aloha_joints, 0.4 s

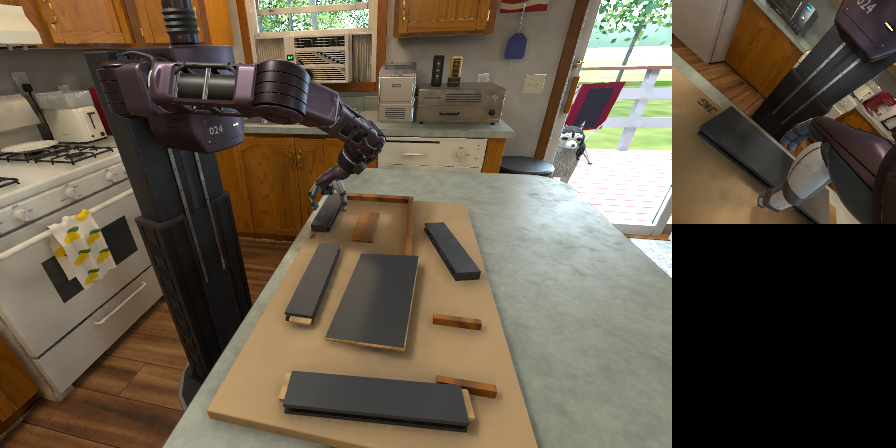R joints 91 -8 -120 76 133 -81 -126, 348 91 41, 0 0 -100, -96 -27 1, 63, tips 13 2 105, 20 77 106, 5 77 105, -9 33 55, -18 33 50. Torso joints 766. Base. Camera 730 -560 400, -43 77 -48, 88 47 -3
[1.592, -0.140, -2.091, 1.320, 2.326, -1.411, -2.197, 0.78, 0.013, 0.002, 0.105, 0.020, 0.077, 0.106, 0.005, 0.077, 0.105, -0.009, 0.033, 0.055, -0.018, 0.033, 0.050, 0.766, 0.000, 0.000, 0.000]

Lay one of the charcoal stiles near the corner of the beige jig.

[1.585, -0.142, -2.094, 1.315, 2.320, -1.407, -2.200, 0.50, 0.013, 0.012, 0.104, 0.020, 0.067, 0.106, 0.005, 0.066, 0.105, -0.009, 0.034, 0.055, -0.018, 0.033, 0.049, 0.766, 0.000, 0.000, 0.000]
